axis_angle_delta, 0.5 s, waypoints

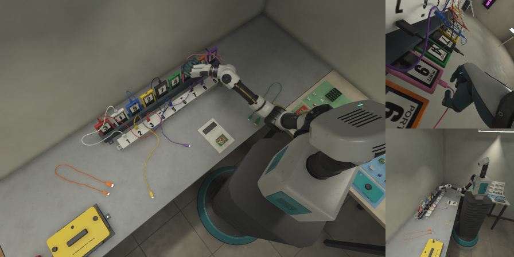R 646 -277 191, 97 -25 -7, 25 97 1, 12, tips 17 28 107, 17 66 107, 6 44 70, -10 40 65, -21 39 59. Base. Camera 180 305 1143, 22 -31 -93, -80 -60 1

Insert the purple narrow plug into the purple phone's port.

position: -4.7 1.2 0.4; rotation: -0.05 -0.99 -0.11 0.1; gripper: 1.1; thumb: 0.0 0.0 0.0; index: 0.0 -0.1 0.1; middle: 0.0 0.0 0.4; ring: 0.0 0.0 0.0; little: 0.0 0.0 0.0
base: 0.0 0.0 0.0
